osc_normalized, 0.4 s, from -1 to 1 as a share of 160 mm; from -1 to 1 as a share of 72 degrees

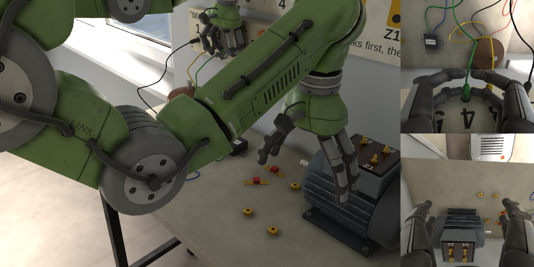R 376 -264 207, 0 0 -100, 0 100 0, 126, tips 18 -74 147, 18 74 147, -18 74 147, -18 -74 147. L 645 179 230, 0 16 -99, 2 99 16, 6, tips 18 13 129, 18 -10 129, -18 -15 130, -18 13 129. Base. Camera -78 -494 577, 59 62 -52, 71 -70 -3

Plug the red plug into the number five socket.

[-0.003, -0.001, 0.001, 0.000, 0.000, 0.000, -1.00, 0.000, 0.000, 0.000, 0.000, 0.000, 0.000, 0.000, 0.000, 0.000, 0.000, 0.000, 0.000, -0.250, 0.054, 0.075, -0.002, 0.001, -0.049, 0.65, 0.000, 0.003, -0.004, 0.000, -0.004, 0.001, 0.000, -0.009, 0.004, 0.000, 0.006, 0.000, 0.000, 0.000, 0.000]
